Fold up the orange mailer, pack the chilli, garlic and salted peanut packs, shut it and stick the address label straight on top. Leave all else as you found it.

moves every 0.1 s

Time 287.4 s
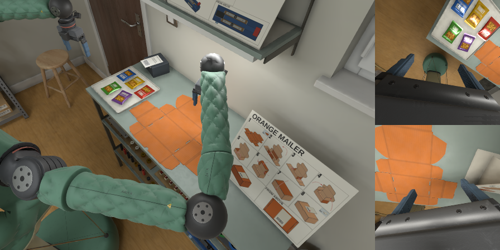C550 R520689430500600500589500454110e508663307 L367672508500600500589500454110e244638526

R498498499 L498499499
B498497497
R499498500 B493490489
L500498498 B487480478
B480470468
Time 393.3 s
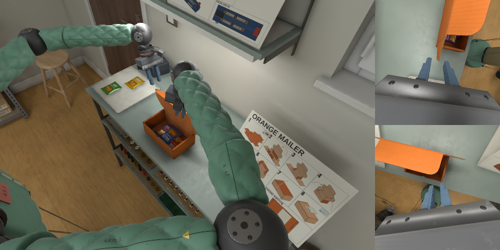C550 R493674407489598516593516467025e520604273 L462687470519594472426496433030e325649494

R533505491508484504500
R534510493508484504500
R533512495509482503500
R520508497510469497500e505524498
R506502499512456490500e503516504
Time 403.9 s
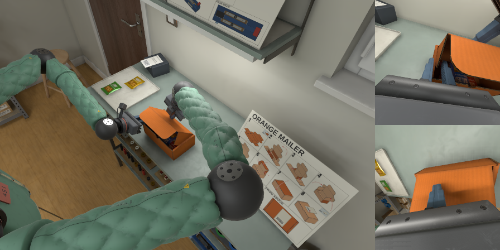C550 R481709436475593528563537432000e519616303 L454714440568539562568499427020e326672491

L497497496
L487491487
L479487479498500502480e498498501
L476486477494500507500e500490502
L479484476491500511500
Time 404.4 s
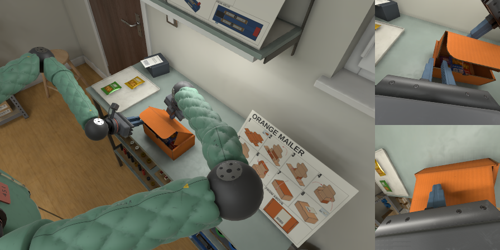C550 R481709436475593528563537432000e519616302 L445710432565547560568499427020e326671491

L484479472490501513500
L493476468490501512500
L507474464492500509500e541487495
L522476463495500505500e554491489
L535482465498500503500e559497485
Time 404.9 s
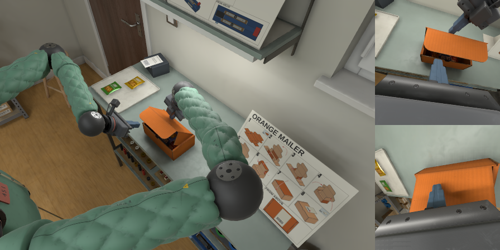C550 R481709436475593528563537432000e519616302 L448698415557564552567500426000e342664489

L536488473e550500485
L522493485e528501490
R498499499500500500500 Le507500497
hold
hold
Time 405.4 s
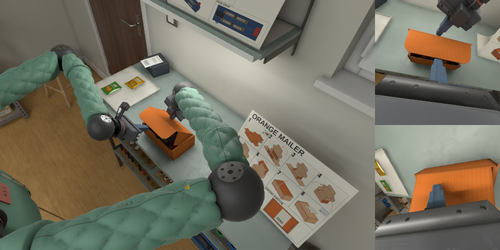C550 R481709435475593528563538432000e519616302 L456696409556565552568500426000e356664485

hold
hold
hold
hold
L503501504
L508503507500499499500
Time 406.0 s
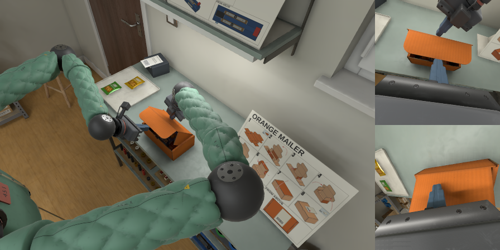C550 R481709435475593528563538432000e519616302 L458697411556564552568500426000e356664485

L508506506
L505508503
L503512503
R499499499 L503515504
L504516505e496507500
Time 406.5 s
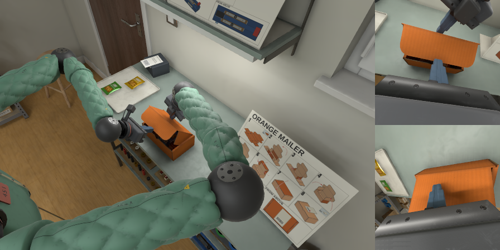C550 R481709435475593528563538432000e519616302 L461703413556564552568500427000e355668484

L505515506
L507514507
L508512508
L509510509
L508509509
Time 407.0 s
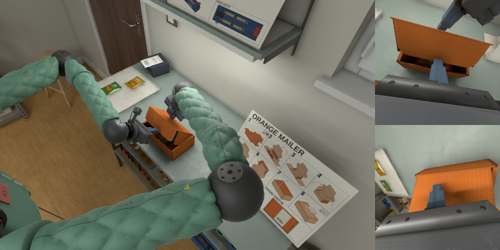C550 R481709435475593528563538432000e519616302 L465710417556564552568500427000e354671484

R496502497 L504510505
R494504494 L500511500e499506499
R494505494 L498508498e500503499
R495504495
R496504496 L498500499
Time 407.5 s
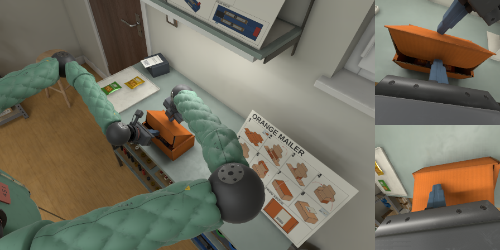C550 R479711434475593528563538432000e519617301 L465715418556564552568500427000e353672484

R496505496 L498500498
R496506497 L496500496
R496506497 L494498494
R497507497 L489494489
R497509497 L482489488501501501500
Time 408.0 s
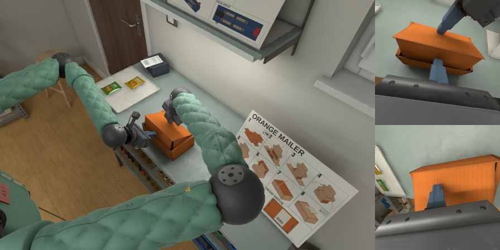C550 R478713432475593528563538432000e519618301 L461714414556564552568500427000e353673484

R497510497 L471483501505505503500e483483509
R498510498 L463478518510509505500e463470518
R498509499 L464479532513511507500e452467519
R498508500 L469483541514511507500e446468517
R498506500 L478486547514511507500e445468514
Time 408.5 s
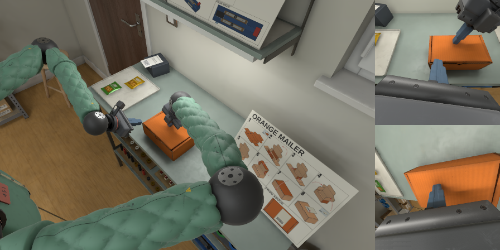C550 R478718432474593528563538432000e520620302 L445705428559559555553522418000e335659492

R499504500 L483487552514512507500
R499502500 L488489552514511507500
R499499500 L489492555514511507530e447478504
R499485500e499497502 L490494555514511507500
R501470497500500500530e499490497 L489496555514512508500
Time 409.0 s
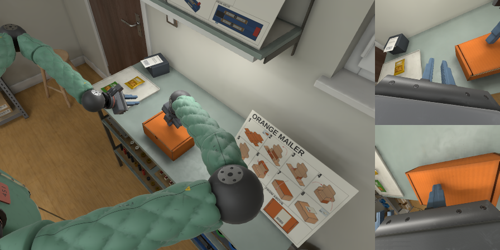C550 R478715432475593528563537432000e519619302 L440701458564553556531549419029e305646495

R513468485501500497500e502489483 L488498552513512507500
R527475473502500495500e504490472 L487498553514512507500
R535482466502500494500e505492465 L488499551514511507500
R536483466502500493500e504493465 L489500552514511507500
R536484466502500493500e503495465 L489501554514512507500
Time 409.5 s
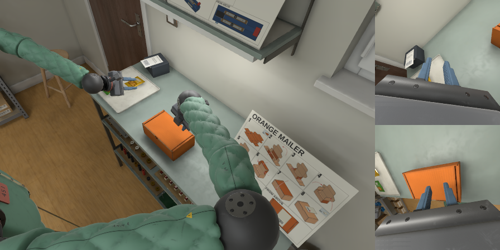C550 R493703417484594531566533433030e521611284 L434701487570547554506572430030e281640493

R531485470502500494500e502498469 L489502553514512507500
R519490481e501500483 L489503552514511507500
R507496492 L488504553514511507500
L489505553513511507500
L489507553513511507500
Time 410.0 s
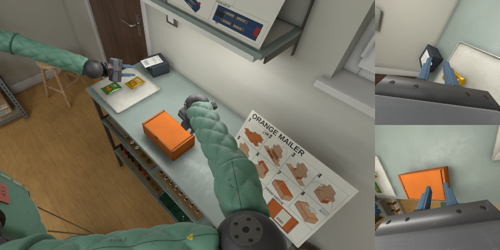C550 R499700411488594532568531433030e521609273 L428704516575543550483586452030e268638489

L490507553514512507500
L490507551514512507500e504496501
L491508550514511506500e509497503
L491509548513510506500
L494506528507506504500
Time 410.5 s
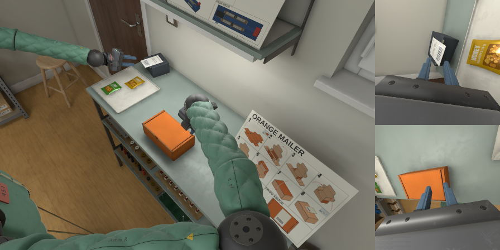C550 R500700411488594532568531433030e521609273 L424710544580540544465591479030e266637489

L498501508
hold
hold
L500498498501500500500
hold
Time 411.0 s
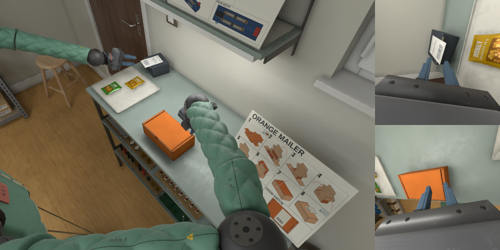C550 R499700411488594532568531433030e521609273 L424710544580540544465591480030e267637489

hold
R500499498
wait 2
R500498498
hold
L503501500501500499500
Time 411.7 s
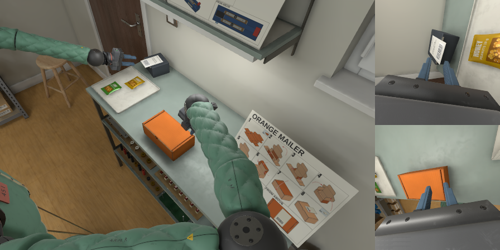C550 R500700411488594532568531433030e521609273 L424710544580540544465591480030e267637489

L508506502503500496500e512521505
Re501506507 L512510503504500493500e514532504
L513511504505500492500e513539503
L514512505505500491500e517540503
L516511507504500493500e519533503
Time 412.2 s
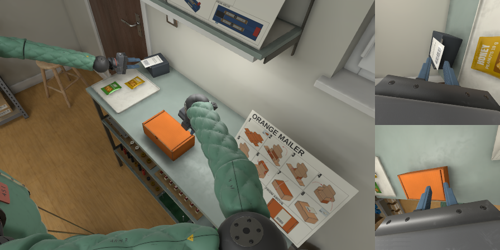C550 R500700411488594532568531433030e521610273 L430716547584528546476596486030e270652490

L520506509e527526505
L516502506e524514505
L507500502500500500479
L500496499
L499493499
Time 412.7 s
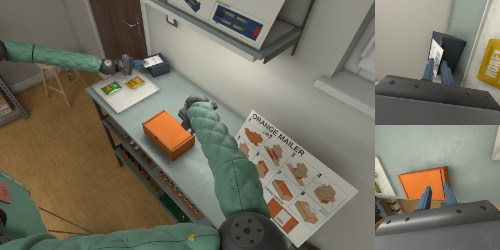C550 R500700411488594532568531433030e521610273 L436719550585525547478597488008e276657491

L499493499
hold
hold
L501499498500500500492
hold
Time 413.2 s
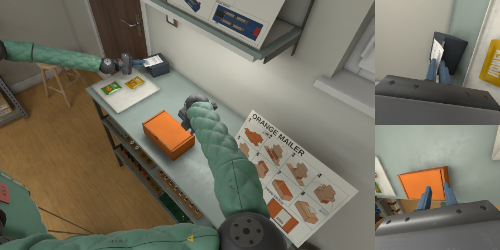C550 R500700411488594532568531433030e521610273 L436718550585525547478597488008e276656491

hold
hold
L499498498
L498488498
L497475496
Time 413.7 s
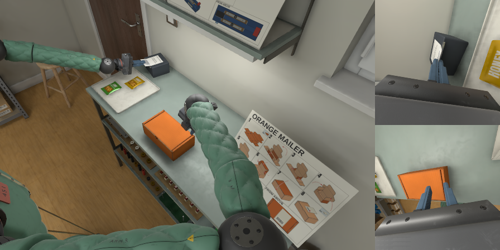C550 R500700411488594532568531433030e521610273 L436716550585525547479597488000e275655491

L500463486500499500500
L506458473500498500500
L512467460500497500500
L515480452501497500500e517485505
L517491449500497500500
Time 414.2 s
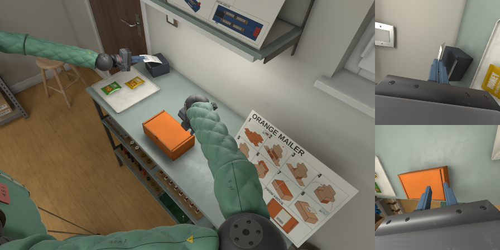C550 R500700411488594532568531433030e521610273 L440700534583524550479597487000e275644491

L518493449500498500500
R500499499500500499500 L519494446500498500500
L518494446500497500500e531499507
R499498498 L518495446e533500506
L518496445500498500500e536501506
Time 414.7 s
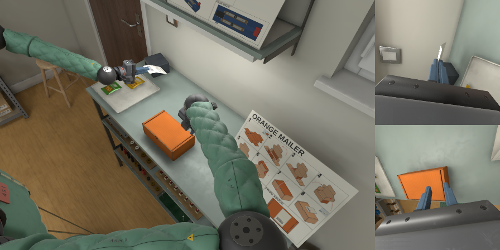C550 R500700411489594532568531433030e521609273 L449698507581525554480597486000e286642494

L518497445500497500500e539502506
L518498445500497500500e542505505
L517498446501497500500e543507504
L516498445501498500500e547507502
L515499446500498500500e550505500
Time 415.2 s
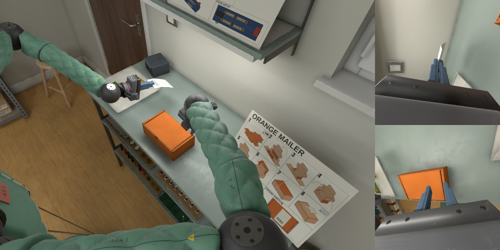C550 R500700411489594532568531433030e521609273 L458698478578524558480597486000e305644495

L515500446500497500500e552507499
L515499446500497500500e553509497
L514501446500497500500e553513495
L514501445e555513492
L513502446500498500500e557514488
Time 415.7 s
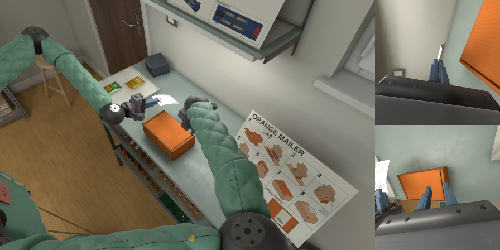C550 R500700411489594532568531433030e521609273 L465699449575525561481597485000e332648493

L512502446500497500500e557515486
L512503445500497500500e558517483
L512503446500497500500e558515480
L511504448500497500500e555516478
L508502461
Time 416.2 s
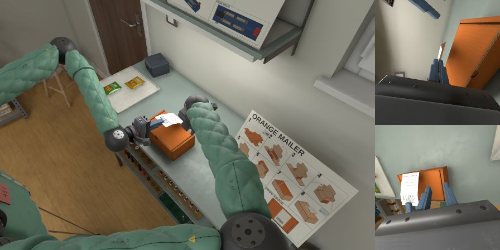C550 R500700410489594532568531433030e521609273 L472701420572525565481597483000e362655483

L502500484
L498499499
hold
hold
hold
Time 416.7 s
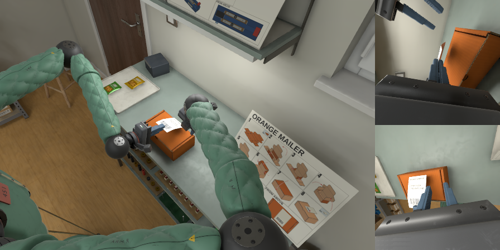C550 R500700411489594532568531433030e521609273 L473701416571525565482597483000e366657481

R488503513494501498500 L498512500
R477508527489501496500e491489564 L497525500501500499500
R471514534485501495500e486489578 L494527502
R473519531485502494500e483495576 L494521500
R476526525485502494500e482504573 L495515497
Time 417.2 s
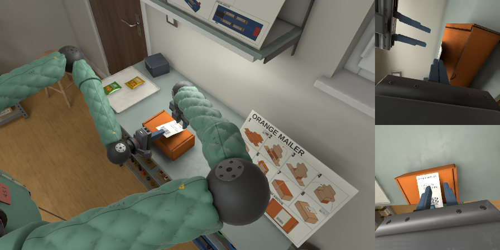C550 R490707423495599513568513428030e516604300 L472712417572524566482597484000e366663481

R482529519486501495500e483511564 L497512495
R490523510492500497500e489514543 L498506496
R497516502
R499511498500500500500
R499508498 L500498498500500500510
